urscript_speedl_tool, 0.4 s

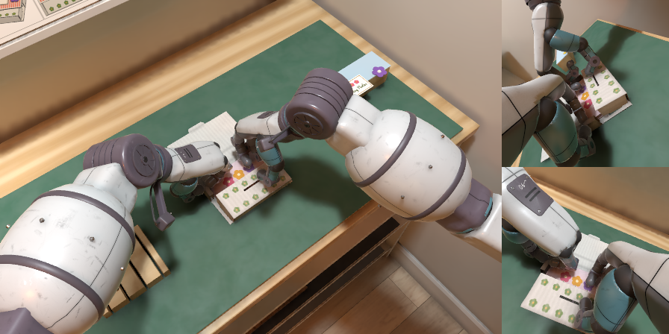R -7 743 462, -7 96 -26, -58 17 80, 13, tips 24 35 133, 26 82 135, 9 54 93. L -110 757 440, -5 99 14, -77 5 -63, 0, tips 26 -43 132, 28 -68 135, 9 -55 79. Base. Camera 1579, -2 84 54, 100 2 0

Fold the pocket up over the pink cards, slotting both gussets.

speedl(in_tool([0.000, -0.001, 0.002, 0.00, 0.00, 0.00]), a=5) # right
rq_move(226) # right
set_thumb([0.001, -0.003, 0.000]) # right
set_index([0.000, 0.000, 0.000]) # right
set_middle([0.000, 0.000, 0.000]) # right
speedl(in_tool([0.000, 0.000, 0.000, 0.00, 0.00, 0.00]), a=5) # left
rq_move(255) # left
set_thumb([0.000, 0.000, 0.000]) # left
set_index([0.000, 0.000, 0.000]) # left
set_middle([0.000, 0.000, 0.000]) # left
set_base([0.000, 0.000, 0.000])
